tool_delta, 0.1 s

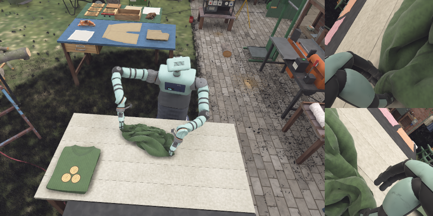R -262 1280 1003, 0 100 -9, -1 -9 -100, 45, tips 12 11 105, 18 68 105, 3 68 105. L 133 1358 813, 0 100 -1, 52 0 86, 20, tips 13 -24 104, 17 -54 104, 3 -58 105. Base. Camera 1372, 3 73 68, 100 -4 0

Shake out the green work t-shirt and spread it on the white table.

R500500500500500500501t501500500i500501500m500500500 L500500503499500500521t500510501i501487501m500491500 B500500500
